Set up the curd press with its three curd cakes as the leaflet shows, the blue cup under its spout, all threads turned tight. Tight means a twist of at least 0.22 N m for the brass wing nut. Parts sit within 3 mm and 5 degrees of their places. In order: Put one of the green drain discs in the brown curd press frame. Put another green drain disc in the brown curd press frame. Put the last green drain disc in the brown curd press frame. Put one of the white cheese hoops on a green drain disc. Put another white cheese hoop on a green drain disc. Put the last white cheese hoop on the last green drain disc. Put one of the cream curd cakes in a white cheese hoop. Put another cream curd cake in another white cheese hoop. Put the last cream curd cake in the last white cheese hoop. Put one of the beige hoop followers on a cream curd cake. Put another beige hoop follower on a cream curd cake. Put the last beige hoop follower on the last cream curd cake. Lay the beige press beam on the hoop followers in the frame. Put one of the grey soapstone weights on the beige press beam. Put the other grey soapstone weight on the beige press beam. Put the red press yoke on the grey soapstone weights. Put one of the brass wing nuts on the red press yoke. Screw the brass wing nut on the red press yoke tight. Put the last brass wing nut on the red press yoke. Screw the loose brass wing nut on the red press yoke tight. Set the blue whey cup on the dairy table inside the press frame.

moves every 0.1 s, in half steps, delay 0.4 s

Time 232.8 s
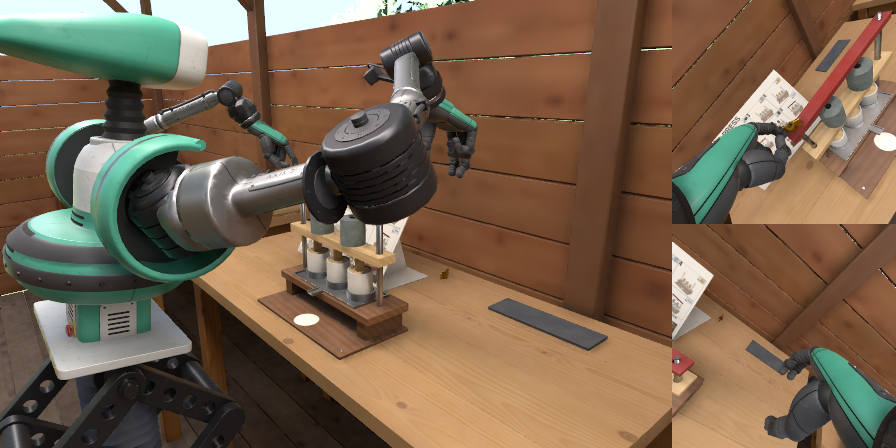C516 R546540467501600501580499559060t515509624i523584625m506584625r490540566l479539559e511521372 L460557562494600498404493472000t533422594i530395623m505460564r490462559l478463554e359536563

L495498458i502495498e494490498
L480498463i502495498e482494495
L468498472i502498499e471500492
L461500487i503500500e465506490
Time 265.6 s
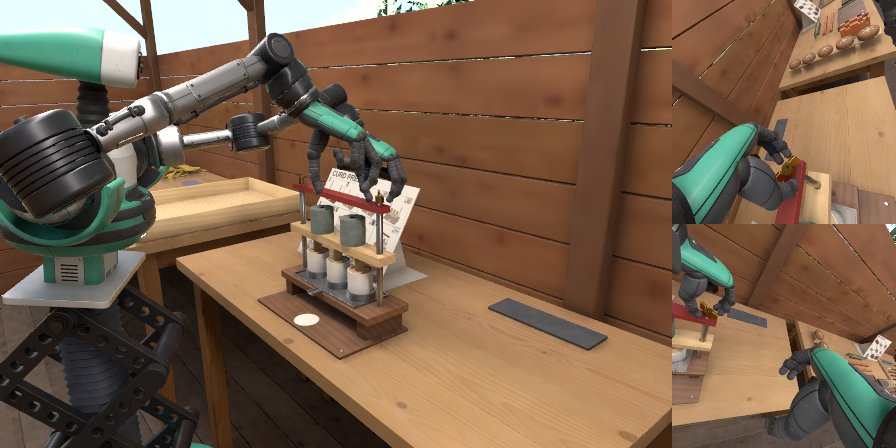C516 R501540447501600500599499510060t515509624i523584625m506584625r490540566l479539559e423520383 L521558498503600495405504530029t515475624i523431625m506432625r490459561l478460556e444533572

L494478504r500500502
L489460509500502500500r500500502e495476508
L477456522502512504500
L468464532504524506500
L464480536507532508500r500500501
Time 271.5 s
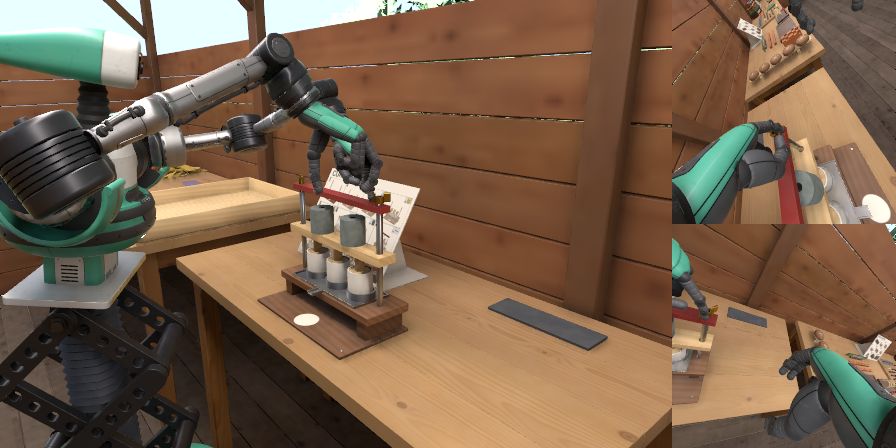C516 R501540447501600500599499510060t515509624i523584625m506584625r490540566l479539559e423521383 L506557511495600505424493564000t533422594i531385619m505460564r490463558l478463554e438535586

L537500482i497501500
L526502468i497499500
L511500461i497497499
L495500460i498496499
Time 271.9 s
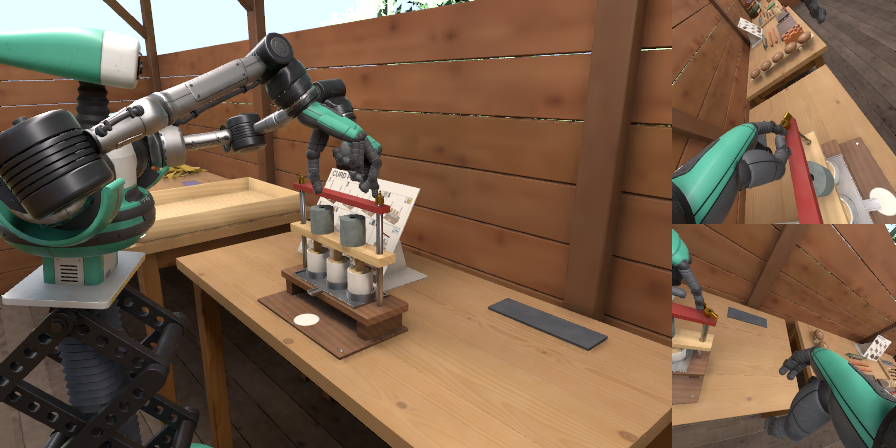C516 R501540447502600500599498510060t515509624i523584625m506584625r490540566l479539559e423521383 L511557515494600504424493565000t533422594i532392622m505460564r490463558l478463554e439534585

L482498465i500496499
L470500474i501495498
L461500483i502494498
L458500499i502495498
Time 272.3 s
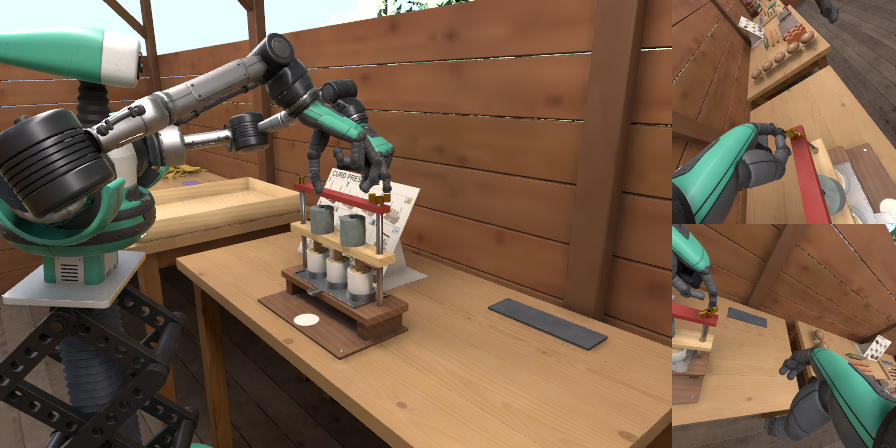C516 R501540447501600500599499511060t515509624i523584625m506584625r490540566l479539559e423520383 L516557510494600504424492564000t533422594i527396623m505460564r490463558l478463554e442533578

L461498515i503498499
L472498530i503501500
L485498539i503503501
L501500540i503503501
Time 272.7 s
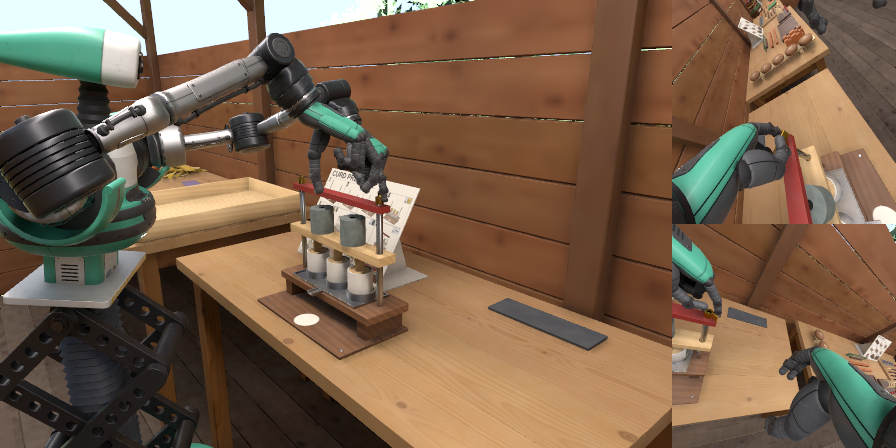C516 R502540447501600500599499511060t515509624i523584625m506584625r490540566l479539559e423520383 L512557505494600504423493564000t533422594i525389621m505460564r490463558l478463554e442534578

L514500537i501506503e493498514
L528500528i499506503e500494500
L537500520i498504502
L540500503i497504502
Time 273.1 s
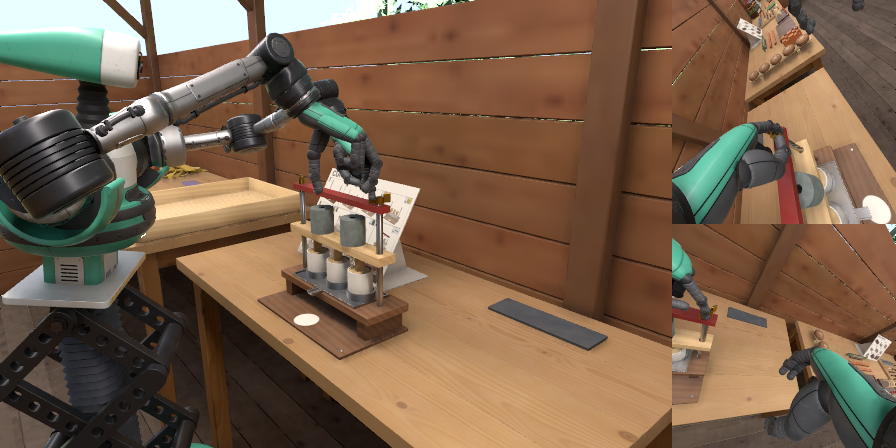C516 R501540447501600500599499510060t515509624i523584625m506584625r490540566l479539559e423520383 L506557511495600505424493564000t533422594i530385619m505460564r490463558l478463554e439535586

L539500487
L528500472i497500500
L516500463i497499500
L499500460i497498499
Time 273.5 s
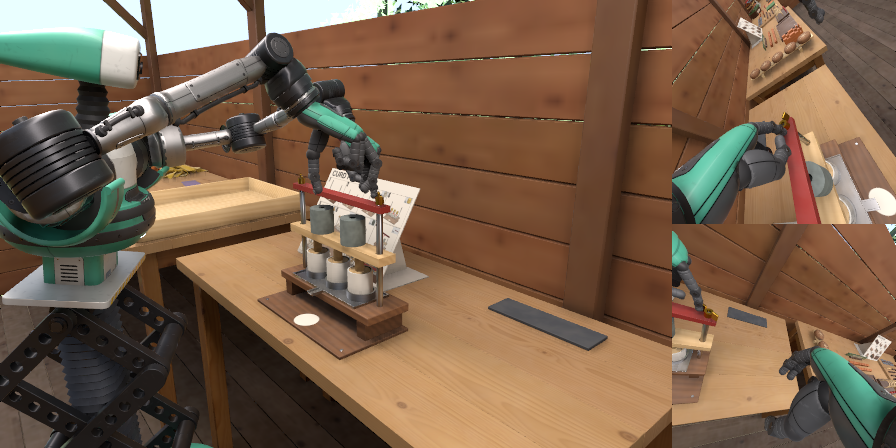C516 R501540447501600500599499510060t515509624i523584625m506584625r490540566l479539559e423520383 L511557515494600504424493565000t533422594i533392622m505460564r490463558l478463554e439534585

L487500461i499496499
L474500470i501496498
L464500476i502494498
L471498488i502494498
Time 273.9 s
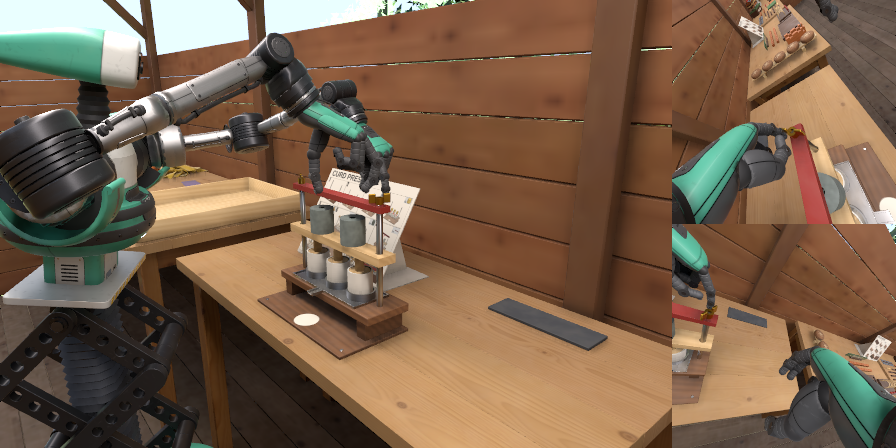C516 R501540447501600500599499511060t515509624i523584625m506584625r490540566l479539559e423520383 L516557510494600504424493564000t533422594i527397624m505460564r490463558l478463554e442534577

L486498495i503495498
Li503498499
Li503500499
Li503502500
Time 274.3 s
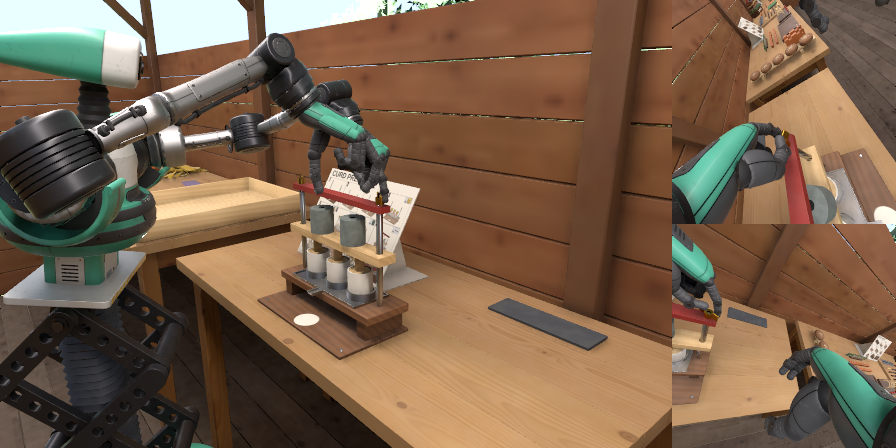C516 R502540447501600500599499511060t515509624i523584625m506584625r490540566l479539559e423521383 L512558505494600504423493564000t533422594i525390621m505460564r490463558l478463554e442534578

hold
L496498500i502500500
L482498507i502501500
L471498516i502501501
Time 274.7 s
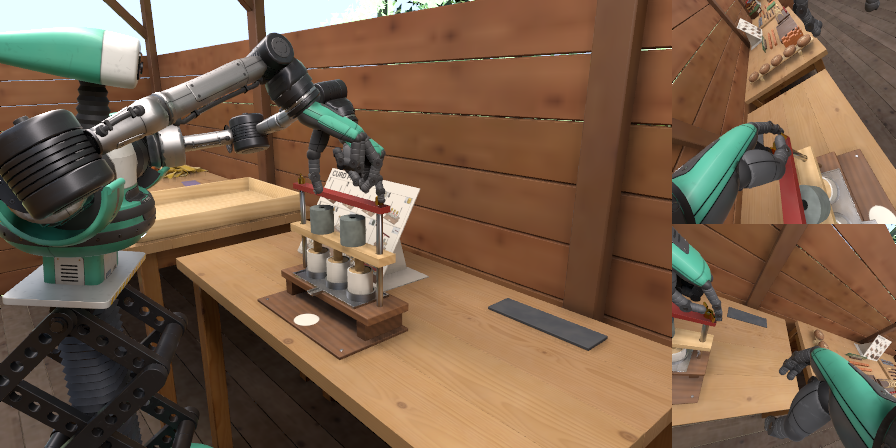C516 R501540447501600500599499510060t515509624i523584625m506584625r490540566l479539559e423520383 L511558504494600504423493564000t533422594i528386620m505460564r490463558l478463554e442534578

L472500526e482500537
L480500535i500503502
L495500540i499506503
L509500538
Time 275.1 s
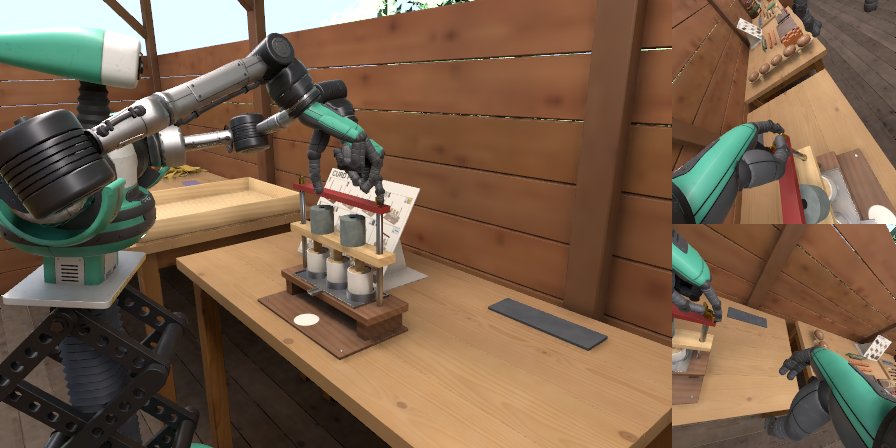C516 R502540447501600500599499510060t515509624i523584625m506584625r490540566l479539559e423521383 L509558505494600505423493564000t533422594i530386619m505460564r490463558l478463554e441534581

L524500530i497507503
L536500522i497506502
L540500505
L540500491i497502501
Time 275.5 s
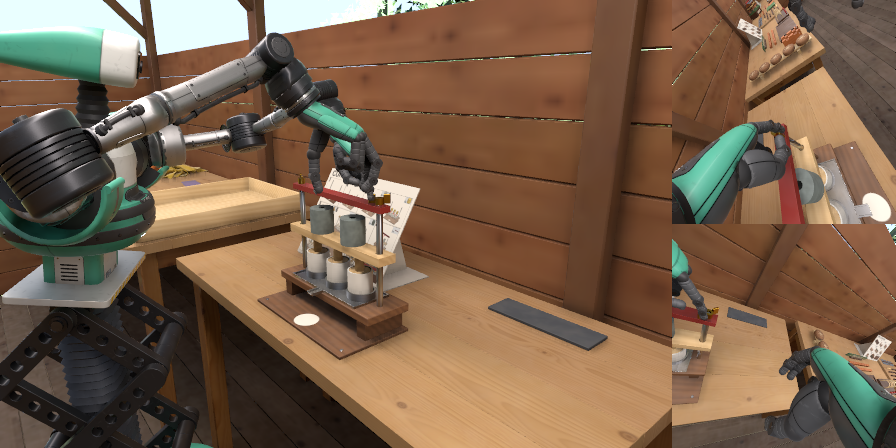C516 R501540447501600500599499510060t515509624i523584625m506584625r490540566l479539559e423520383 L506558511495600504424493564000t533422594i532385619m505460564r490463558l478463554e438534586

L530500476i497499500
L520500465
L505500460i498498499
L491500460i499496499
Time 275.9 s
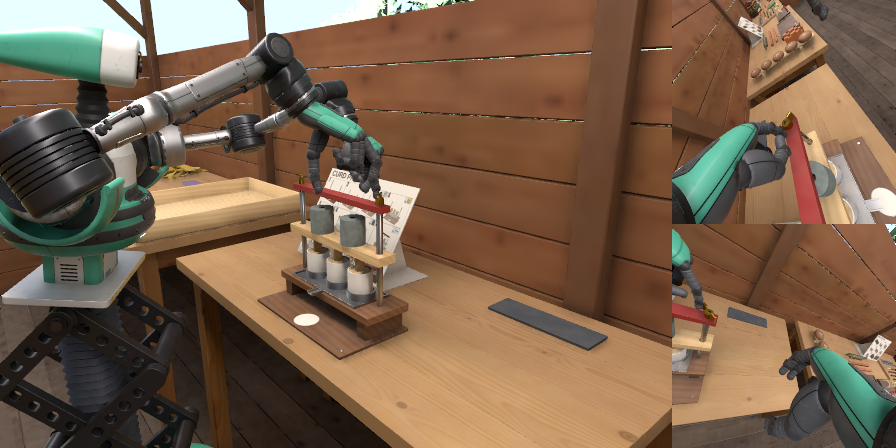C516 R501540447501600500599499510060t515509624i523584625m506584625r490540566l479539559e423520383 L513558515494600504424493564000t533422594i530395623m505460564r490463558l478463554e440534582

L476500468i501495499
L464498474i502494498
L459498491i502495498e491498523
L458498505i503496498e486498533
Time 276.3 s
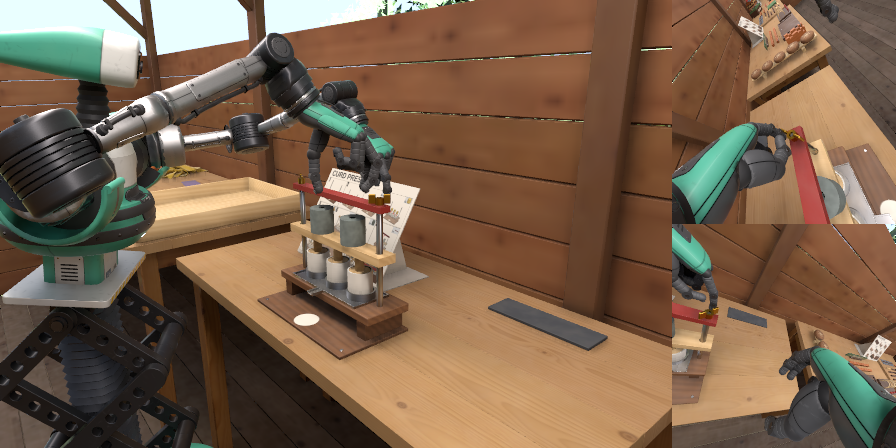C516 R501540447501600500599499511060t515509624i523584625m506584625r490540566l479539559e423520383 L516558509494600504423493564000t533422594i526397624m505460564r490463558l478463554e442534577

L465500522i503498499
L474500532i503500500
L491500539i503502501
L505500540i502503501
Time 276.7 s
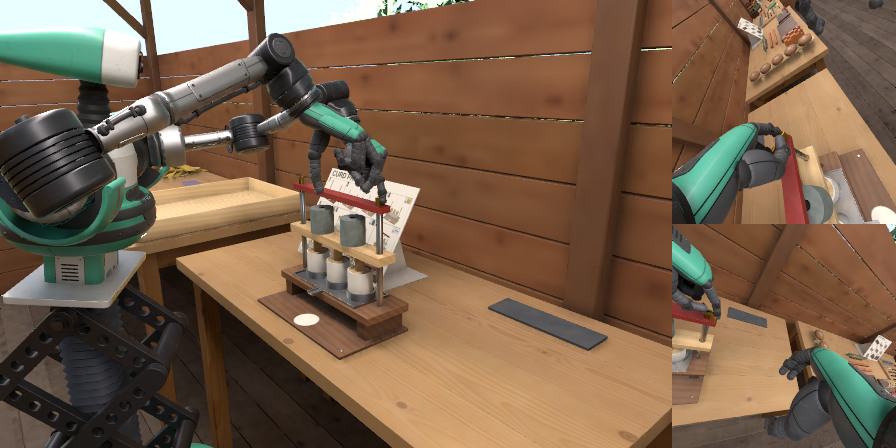C516 R502541447501600500599499510060t515509624i523584625m506584625r490540566l479539559e423520383 L510558505495600505423493564000t533422594i525388621m505460564r490463558l478463554e441534581

L514500533
L520500525i499504502
L523500515i498504502
L524500504i497505502
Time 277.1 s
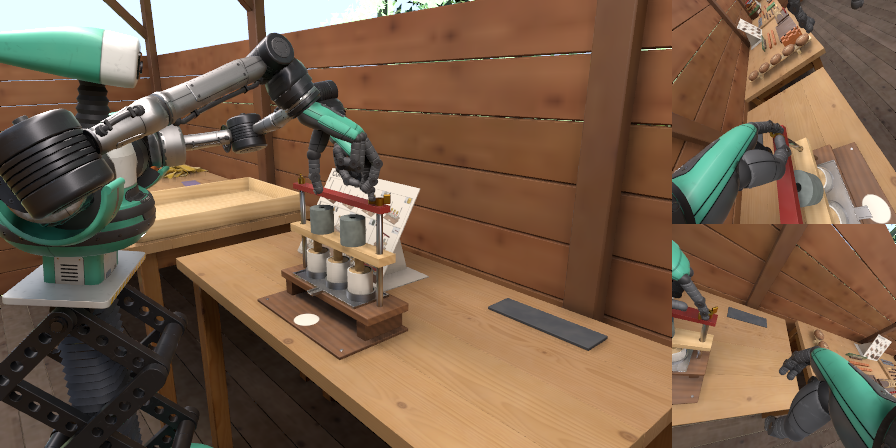C516 R501540447501600500599499510060t515509624i523584625m506584625r490540566l479539559e423520383 L506558510495600504424493564000t533422594i530384619m505460564r490463558l478463554e439535585

L526500496i497504501
L524500492i497502501
L521500489i497500500
L521500487i497496499
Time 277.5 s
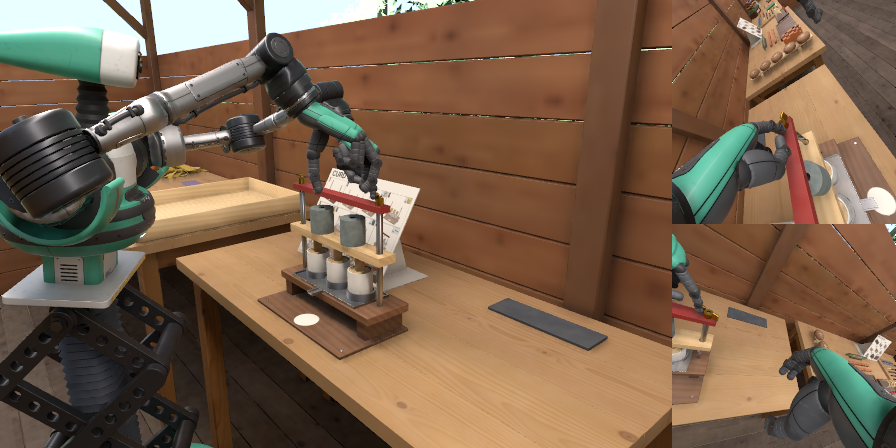C516 R501540447501600500599499510060t515509624i523584625m506584625r490540566l479539559e423520383 L509558515494600504424493565000t533422594i533389621m505460564r490463558l478463554e438535586

Li497494499
L510502495i497492498
Li496491498
Li496490497
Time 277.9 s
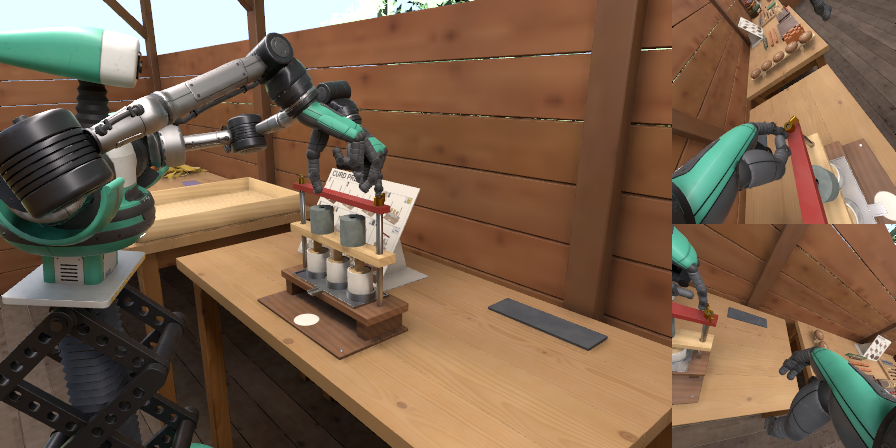C516 R501540447502600500599498511060t515509624i523584625m506584625r490540566l479539559e423520383 L513558514494600504424493565000t533422594i531398623m505460564r490463558l478463554e440535582

Li496487496
L502496502i496487496
L497482508i496485495
L495462508i497485495
L494444502i499485494
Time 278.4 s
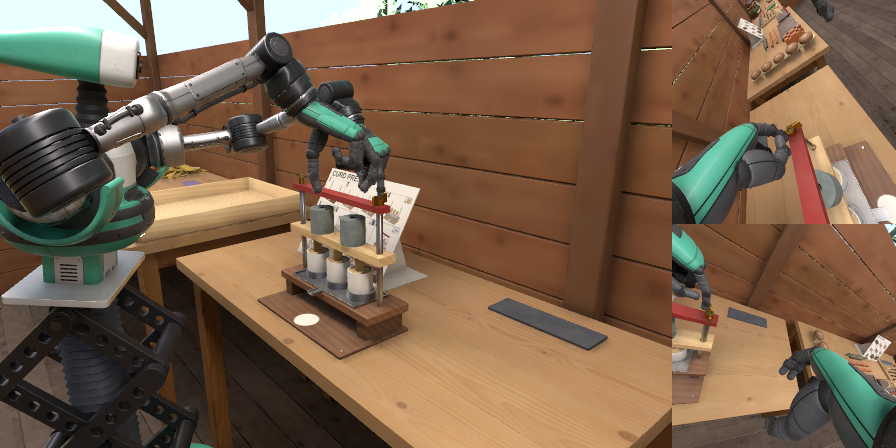C516 R501540447502600500599498511060t515509624i523584625m506584625r490540566l479539559e423520383 L514558513495600504424493565000t533422594i528402625m505460564r490463558l478463554e441534581

L496446498i500486494e499468492
Li504500500
Li504507503
L500500500
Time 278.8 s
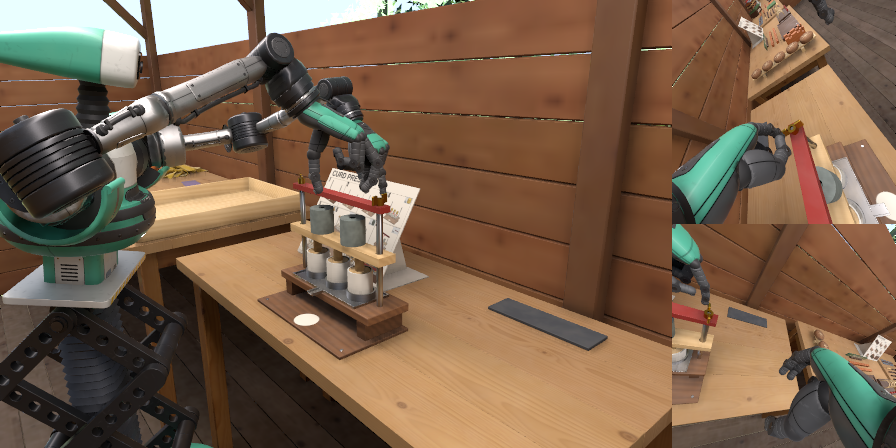C516 R502540447501600500599499510060t515509624i523584625m506584625r490540566l479539559e423520383 L514553514494600504424493564000t533422594i524389621m505460564r490463558l478463554e440532581

Li501505502
hold
Lt500506508m500501504
Lt497530526i498502502m500499524r500499501
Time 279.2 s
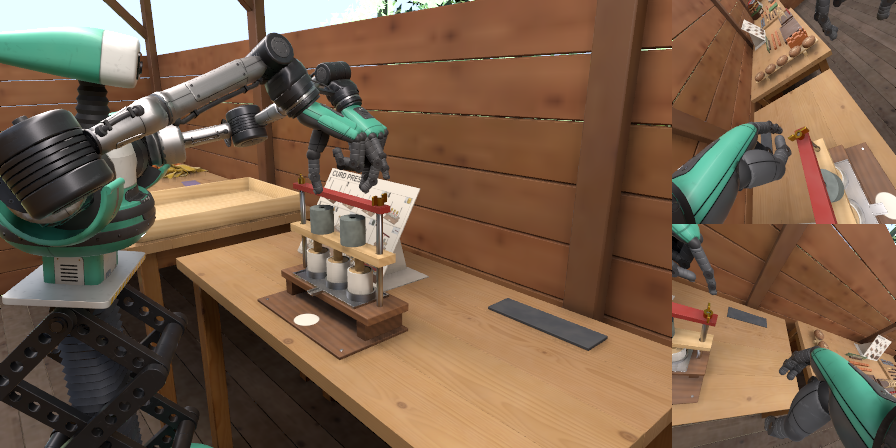C516 R501540447501600500599499510060t515509624i523584625m506584625r490540566l479539559e423520383 L513548514494600505424493564000t533422594i528385620m505460564r490463558l478463554e440529581

Lt491559532i496503503m500474553r500499503l501499501
Lt485575520i496504502m501441554r500498506l501500502
Lt486558505m501443534r500499504l501499504
Lt490535496m501462508
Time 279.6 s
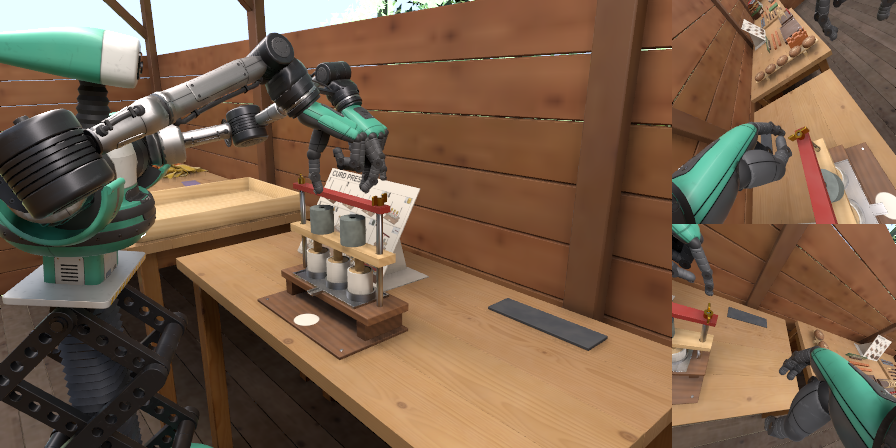C516 R501540447501600500599499510060t515509624i523584625m506584625r490540566l479539559e423520383 L513548514494600504424493564000t532431605i528390622m505462572r490463558l478463554e440529581

Lt496515496m501482499r500499502
Li500496499
Lm500495500l500499501
Lr500499501
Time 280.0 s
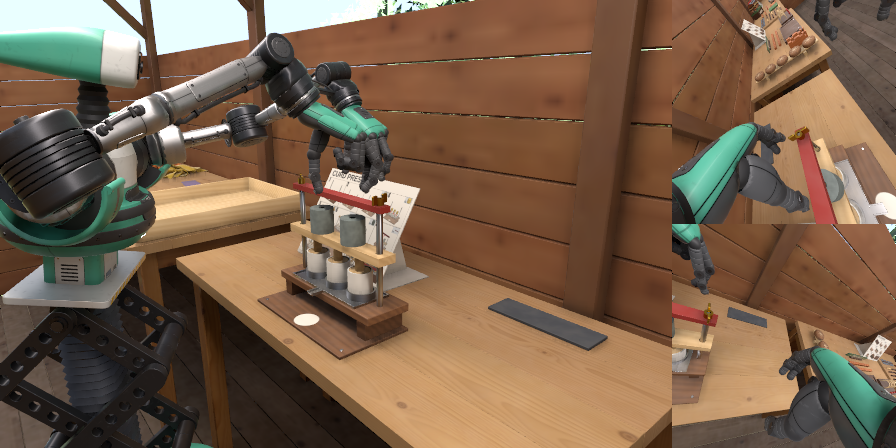C516 R501540447501600500599499510060t515509624i523584625m506584625r490540566l479539559e423520383 L513548514494600504424493564090t517506625i524398626m506403626r490461563l479462558e440529581

hold
Lt500496501i500501500m500501500
L497500510t500488502i500507501m500507500
L490502527t500483502i500511501m500512500
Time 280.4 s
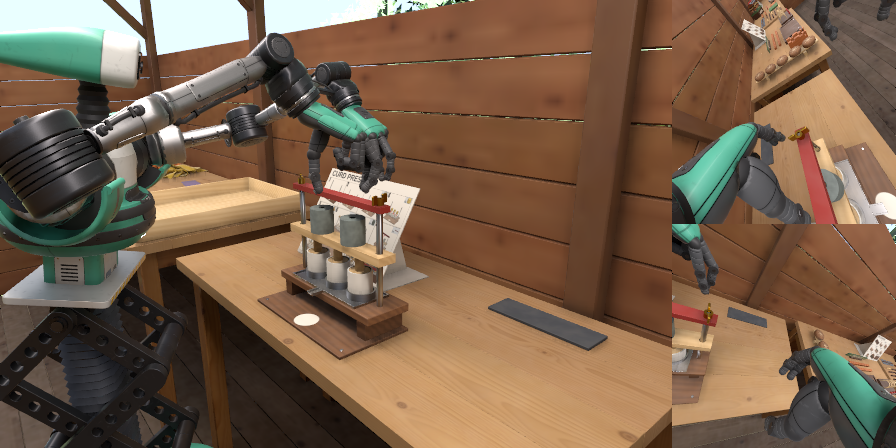C516 R501540447501600500599499510060t515509624i523584625m506584625r490540566l479539559e423520383 L513548514494600504424493564096t515512623i524395625m506394625r490460565l479461559e440529581

L482508555t499486500i500507499m500512500
L472518584502498498500i500504498m500512500
L465526605504498496500i500506499m500505500
L461528611504496496500t500499500i500504500m500505500
L461530611506496496500i500504500e433518581
